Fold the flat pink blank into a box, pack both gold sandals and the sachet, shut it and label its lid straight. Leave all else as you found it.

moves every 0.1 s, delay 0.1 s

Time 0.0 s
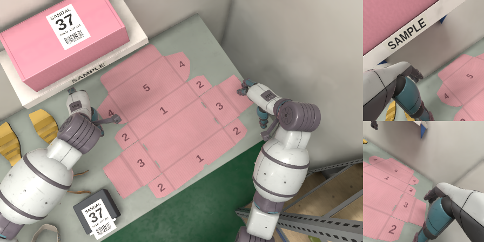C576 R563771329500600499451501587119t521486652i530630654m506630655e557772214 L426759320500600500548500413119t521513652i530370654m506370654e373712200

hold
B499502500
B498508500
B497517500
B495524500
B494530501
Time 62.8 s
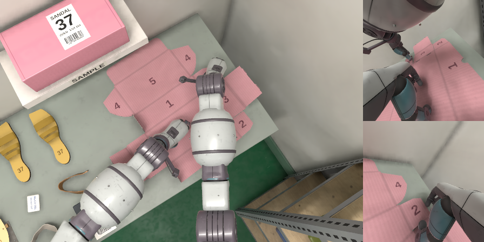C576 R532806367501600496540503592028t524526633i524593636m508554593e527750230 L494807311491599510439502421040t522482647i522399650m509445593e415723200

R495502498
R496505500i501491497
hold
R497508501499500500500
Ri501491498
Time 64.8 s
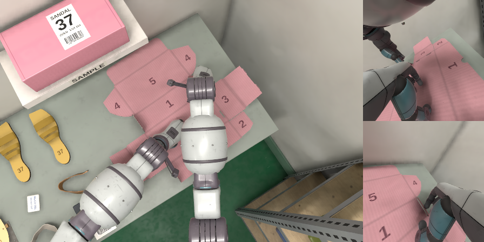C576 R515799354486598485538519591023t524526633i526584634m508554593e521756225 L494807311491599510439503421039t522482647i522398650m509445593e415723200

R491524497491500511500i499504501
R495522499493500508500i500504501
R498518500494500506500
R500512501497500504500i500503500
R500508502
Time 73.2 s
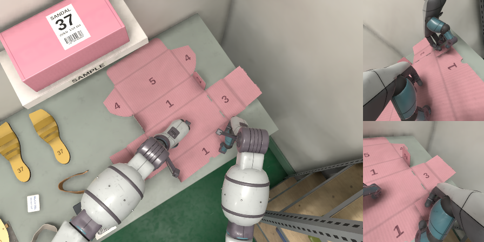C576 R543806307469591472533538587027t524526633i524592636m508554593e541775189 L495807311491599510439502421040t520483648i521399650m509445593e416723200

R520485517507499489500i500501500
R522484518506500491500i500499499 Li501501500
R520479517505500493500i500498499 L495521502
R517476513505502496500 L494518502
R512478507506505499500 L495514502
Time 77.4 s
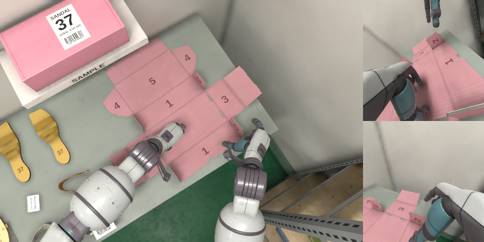C576 R554780307471587541578496562066t529498654i529621655m508547592e533783164 L490807308493599513435505425038t518481646i522399650m509445593e407724199

Rt502523499i500480501m500499499
Ri499481499 Lt509504501i500501500
Ri499486498
Ri500492498 Lt510504501
Ri500495498 Lt510504502
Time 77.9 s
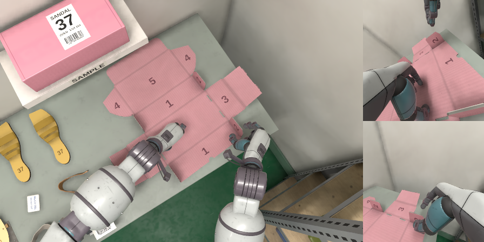C576 R554780307471587541578496562017t532530654i530589656m508545590e533783164 L490807308492599512434504425038t518480646i522398649m509445593e407723199

hold
Li500502501
Li499502501
hold
Li499502501
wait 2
R501503502 Li500502500
hold
Li500503500
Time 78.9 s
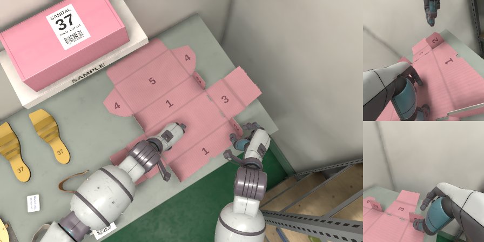C576 R554780307471587541578496562013t532531654i530584654m508545590e533783164 L490807308492599512434504425038t519480646i521398650m509445593e407723199

hold
R501504503
R505509510500499500500e516497500 L498515499
R510516517500498500500e531493501 L498509499
R510523516500498500500e526494500 L500504501t509505502
R507525510500498500500 L503500503500498500500t507505501
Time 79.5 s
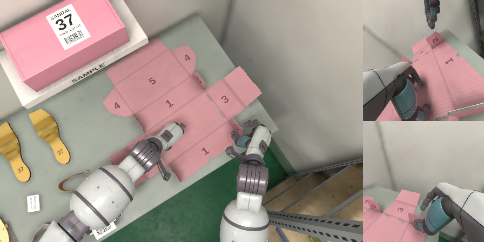C576 R556784311471587541577496563013t532531654i530584654m508545590e540782165 L490807308492599511435503424038t522481647i521399650m509445593e407723199

R502525503 L509499506500497499500t504504501
R500522500 L513501510501496499500t501501500i500498500
R500523499 L512507507t496500501
R501523499 L506514502t495500501
R501516499 L501518499500499500500t496500501
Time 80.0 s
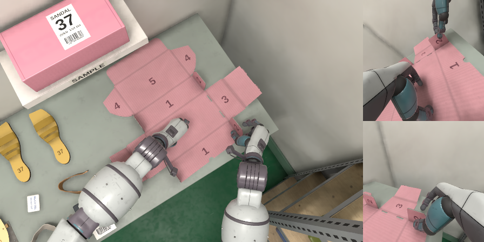C576 R557795313470586540576496564013t532531654i530584654m508545590e541782163 L494806312492599511438503422043t525485648i521399650m509445593e414723200

L499523499t497499500
R501505501 L498524500t497500500
hold
hold
hold
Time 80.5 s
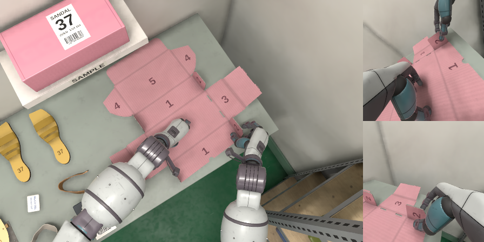C576 R557798312470587541576496564013t532531654i530584654m508545590e540782162 L495807311491599509439502421042t521484648i521399649m509445593e417722200

Lt500501501
Lt500502501
Lt501502502
R501502505
Lt501501501
hold
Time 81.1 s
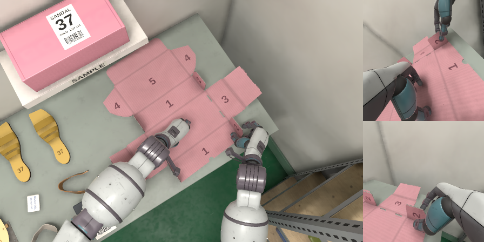C576 R558797312470587541577496564013t532531654i530584654m508545590e541782162 L495807311490599509439501421042t520484648i521399649m509445593e417722200

hold
Rt499518499i500491500
Rt500525496i500481494 Lt502501500
Rt501525495i500481494 Li501500501
Rt502515495i500482492 Lt503500500
